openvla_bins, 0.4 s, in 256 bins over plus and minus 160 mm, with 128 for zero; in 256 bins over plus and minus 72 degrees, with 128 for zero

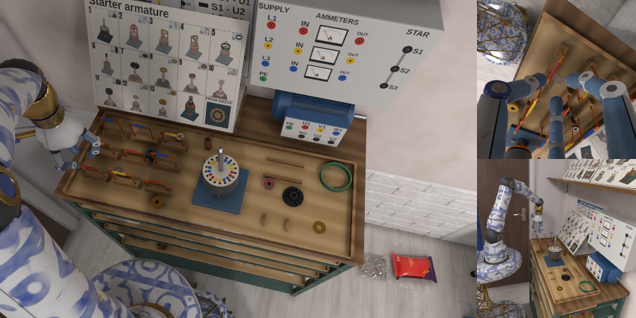R -380 -8 750, -4 49 87, 21 -85 49, 29, tips 0 -22 147, 19 11 146, -19 11 146. Base. Camera 797, 4 -48 -87

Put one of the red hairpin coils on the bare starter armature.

127 144 159 129 128 128 35 128 132 128 125 126 128 131 126 128 128 128 128
